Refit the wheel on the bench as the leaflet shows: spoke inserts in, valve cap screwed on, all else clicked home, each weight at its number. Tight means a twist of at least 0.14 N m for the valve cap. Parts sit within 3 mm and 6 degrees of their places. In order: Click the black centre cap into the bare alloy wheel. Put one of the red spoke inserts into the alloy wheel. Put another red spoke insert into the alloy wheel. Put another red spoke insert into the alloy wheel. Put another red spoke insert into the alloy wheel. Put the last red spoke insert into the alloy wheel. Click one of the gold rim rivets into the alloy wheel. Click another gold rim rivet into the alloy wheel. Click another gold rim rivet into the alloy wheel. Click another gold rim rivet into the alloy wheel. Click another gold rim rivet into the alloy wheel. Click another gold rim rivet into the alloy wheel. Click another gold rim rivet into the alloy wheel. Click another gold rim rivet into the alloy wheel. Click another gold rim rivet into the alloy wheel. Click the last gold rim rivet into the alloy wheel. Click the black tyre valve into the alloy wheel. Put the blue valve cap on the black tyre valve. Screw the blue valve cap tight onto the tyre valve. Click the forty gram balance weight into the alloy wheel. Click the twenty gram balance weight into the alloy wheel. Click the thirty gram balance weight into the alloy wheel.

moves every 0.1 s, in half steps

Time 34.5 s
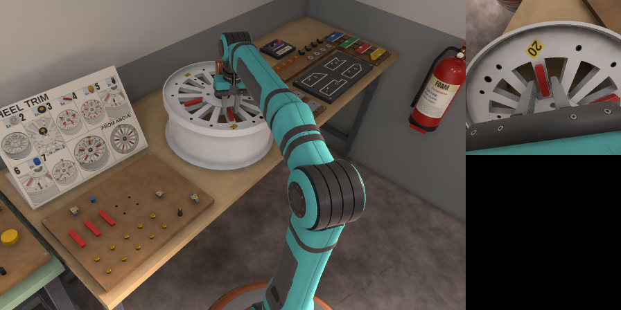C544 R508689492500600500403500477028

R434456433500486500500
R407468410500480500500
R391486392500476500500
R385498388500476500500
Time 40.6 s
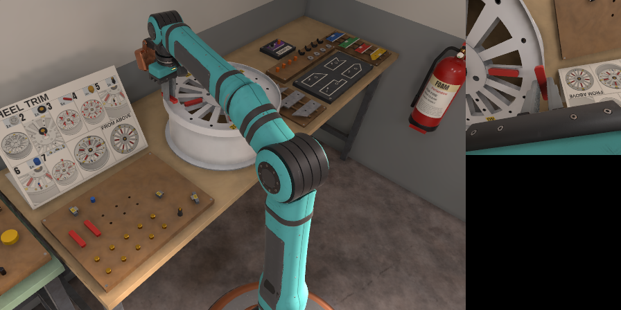C544 R461679496500600500434500424014

R568478642
R566486644
R564500641
R560516633
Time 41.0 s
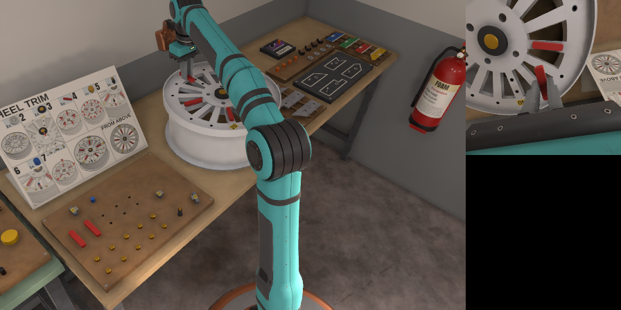C544 R473676521500600500434500425014

R550536610
R539550582
R522552547
R511546522
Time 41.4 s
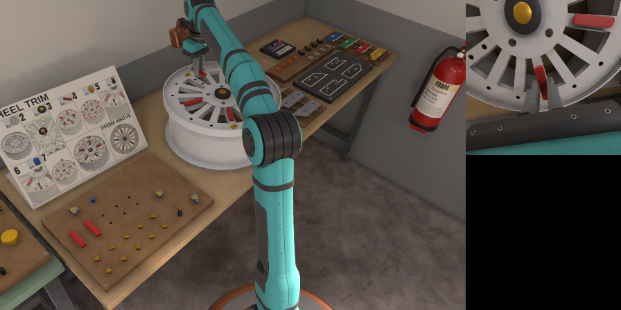C544 R480684538500600500434500425014

R502530506
hold
hold
hold
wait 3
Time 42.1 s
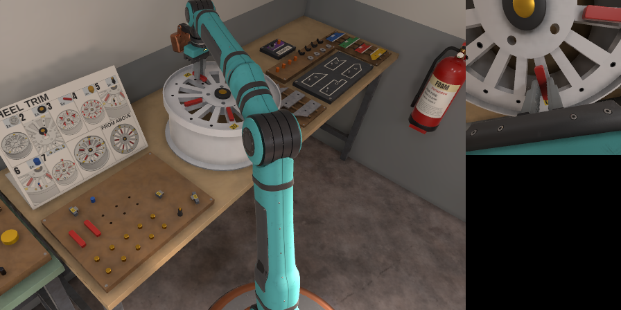C544 R481688539500600500434500424014

R499496496
hold
hold
R499496496
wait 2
R500506497
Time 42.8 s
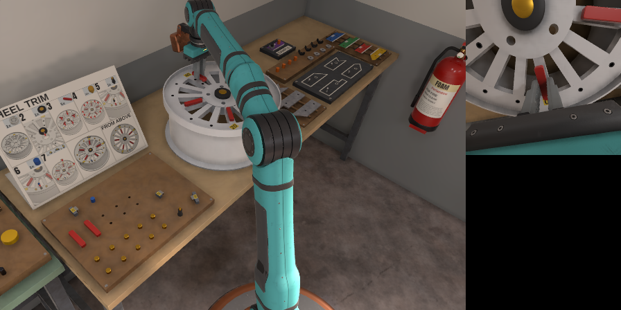C544 R481688539500600500434500424014

R500514497
R499518498
R499516498
R500514497
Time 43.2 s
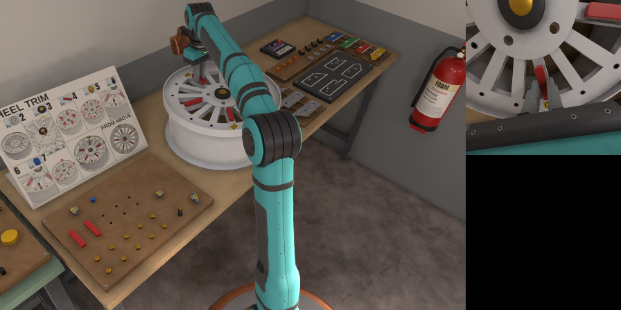C544 R480691539500600500434500424014

R500510497
hold
hold
R500498497500500500514
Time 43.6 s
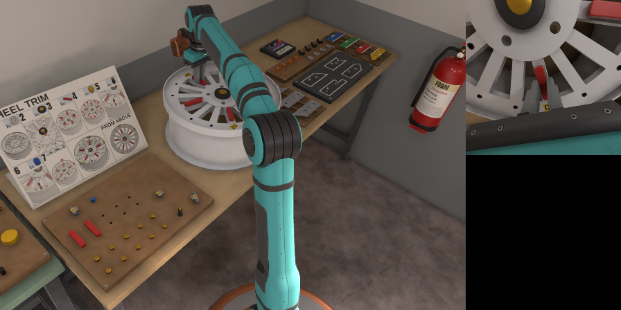C544 R481693539500600500434500424014

R500496497
R500494497
R499490496
R499482496
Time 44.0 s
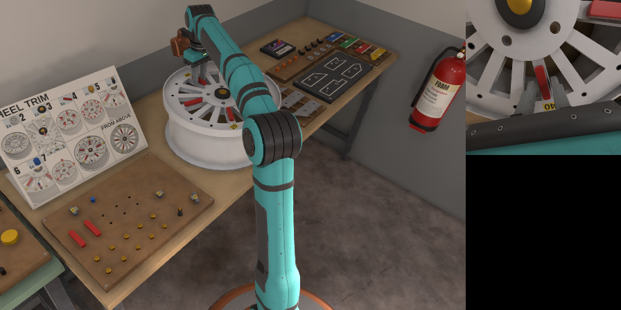C544 R481692539500600500434500424028

R498472494
R492454478
R481440456
R462438416
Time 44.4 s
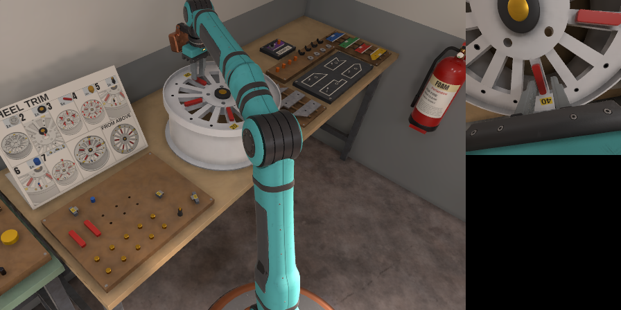C544 R479686536500600500434500424028

R445452381
R434470359
R430484349
R430498349
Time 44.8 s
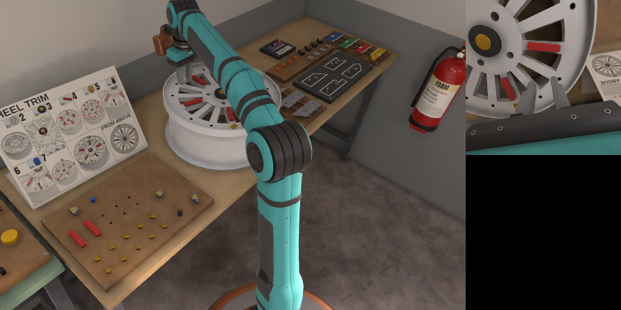C544 R468679513501600501434501424028

R429506347
R429512347
R429516347498498501500
R429522350
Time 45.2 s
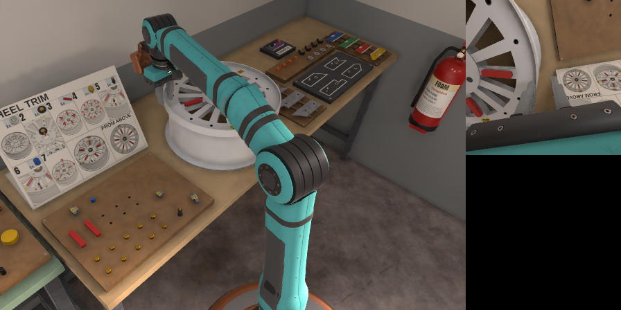C544 R455681487501600501435501424028

R429526350
R431530351
R431534351
R433538353
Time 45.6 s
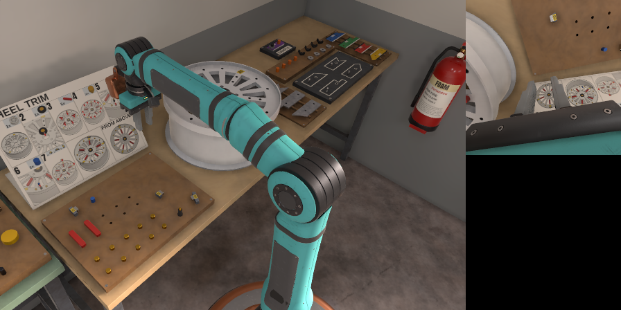C544 R443687460501600501435501424028

R431542354
R432548355
R432554355
R435560358
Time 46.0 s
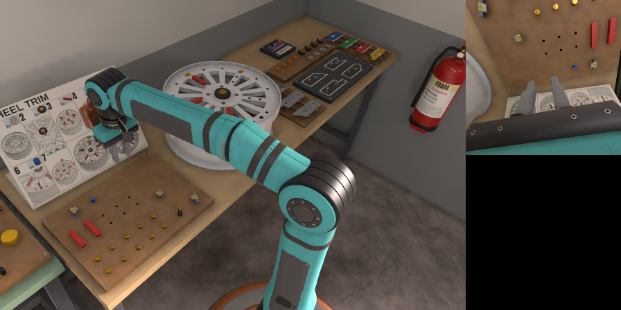C544 R430695434501600501435501424028

R435566361
R438576369
R443586380
R454590403
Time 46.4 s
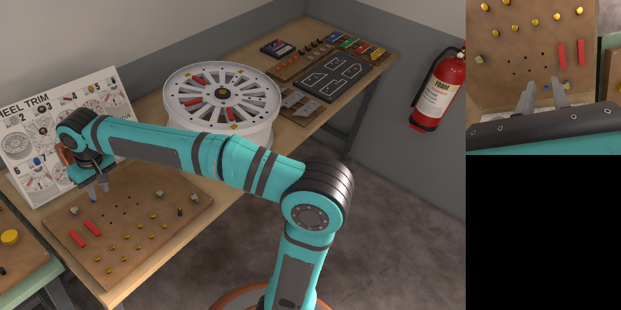C544 R419709411501600501435501424028

R466586426
R480574454
R491558477
R498534491
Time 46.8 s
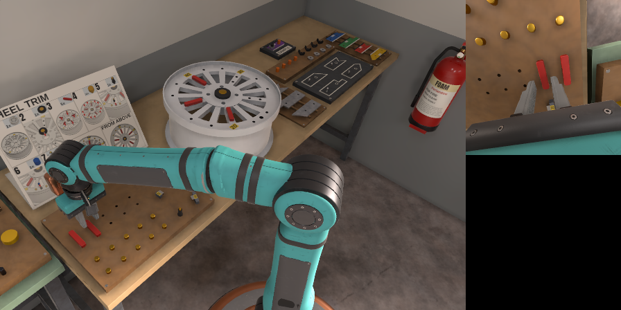C544 R414723401501600501435501424028

hold
hold
hold
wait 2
R503498503
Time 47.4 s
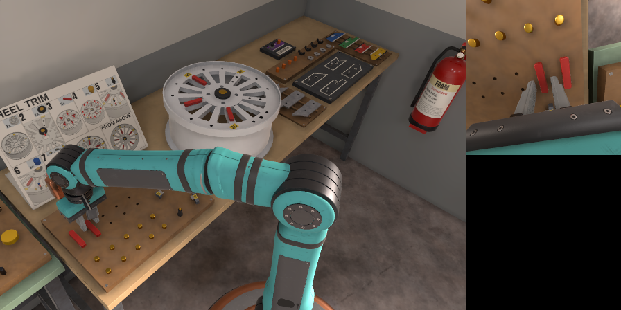C544 R414725400500600500435500424028

hold
R504498502
hold
hold
R504512502
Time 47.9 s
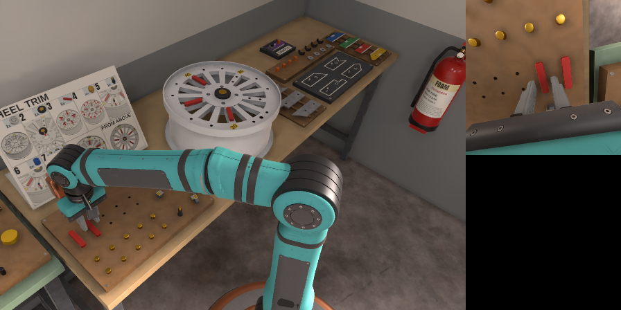C544 R414725401500600500435500424028

R504526502
R504532502
R504526502
hold
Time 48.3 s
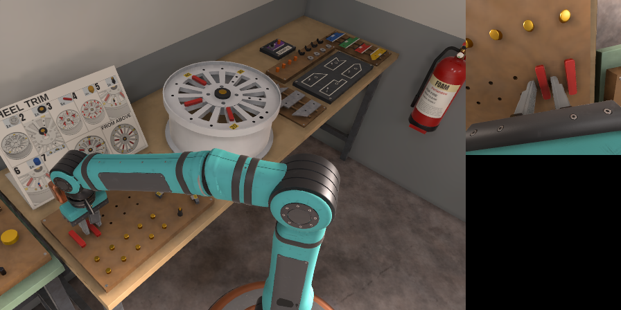C544 R415730401501600500435500424028

R503504500501502502472
hold
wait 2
R503496500
R503486500
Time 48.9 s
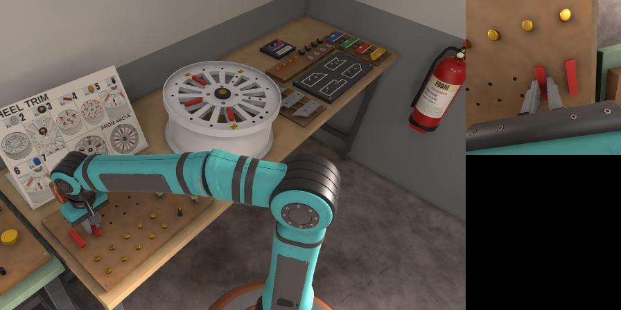C544 R415731401500600501434501424014

R504470502
R512448511500498500500
R525428523500496500500
R550414549500492500500
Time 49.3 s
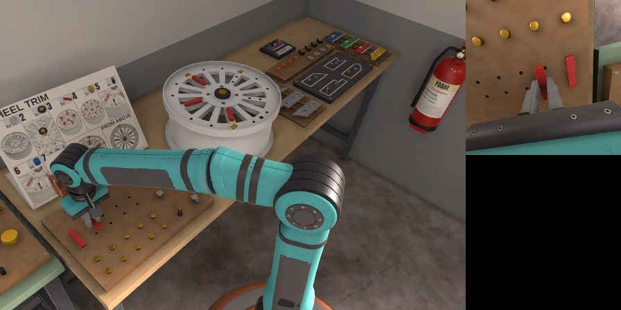C544 R416723403500600501435500424014

R575408570500488500500
R592410590500486500500
R601416599500486500500
R605424603502484499500
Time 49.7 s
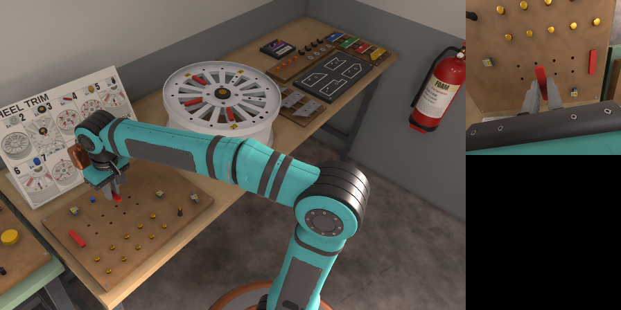C544 R431708417499600500441499419014

R609428607502484499500
R610434609501482497500
R611438609501484497500
R611442610502484499500
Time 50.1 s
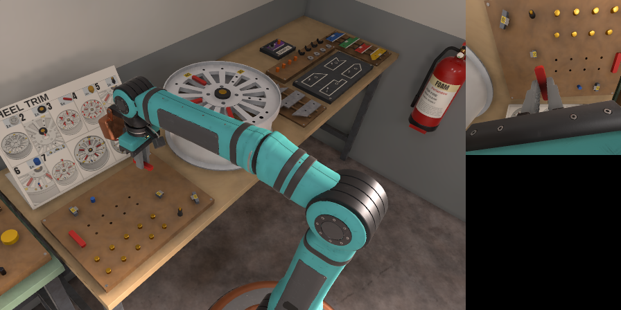C544 R450696436499600499450499413014

R614446610502484499500
R614450611502482499500
R613452613503482496500
R616456613503482496500
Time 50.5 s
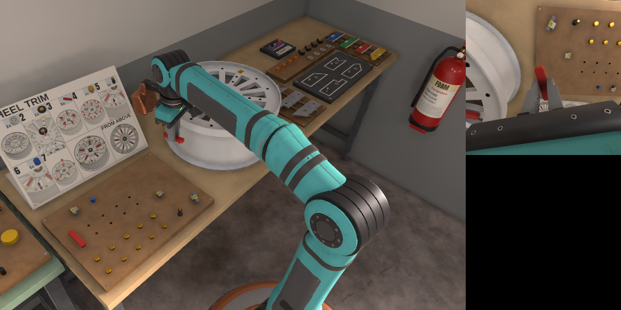C544 R470686456499600499460499408014

R616458615501482497500
R616462615501482497500
R615468615501482497500
R617472614501482497500
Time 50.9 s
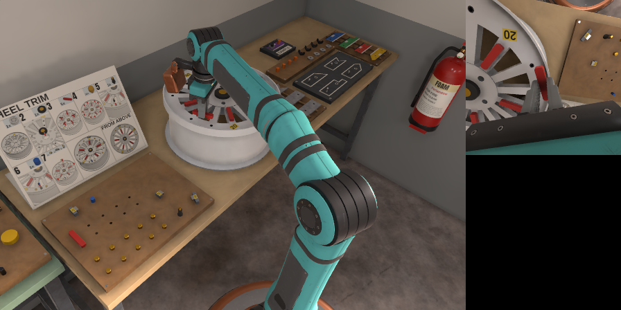C544 R490680477499600500470499405014

R618476616502482499500
R618482617502482499500
R618490617501482498500
R615502614502482498500
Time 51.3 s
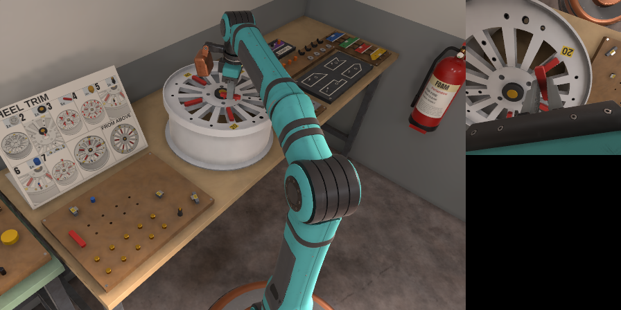C544 R511676498499600500481500402014

R610516609502484498500
R594536592502486498500
R574550573502490498500
R545554545502492498500
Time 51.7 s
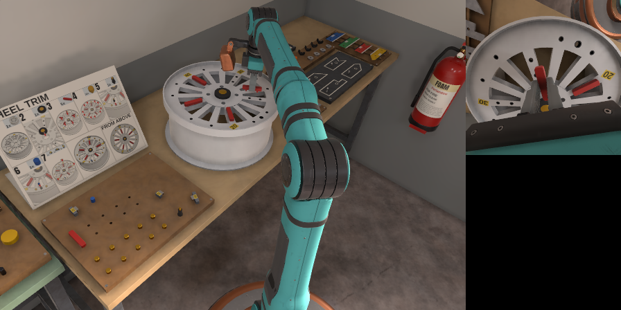C544 R528681515499600500490500401014

R524548522
R509530507
R502514500
hold
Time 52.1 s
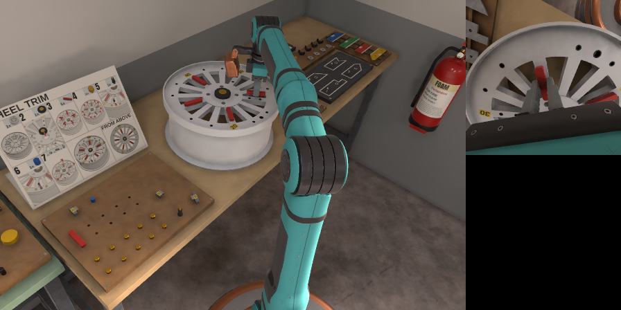C544 R531688518500600500492500400014

hold
hold
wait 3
R498496494
hold
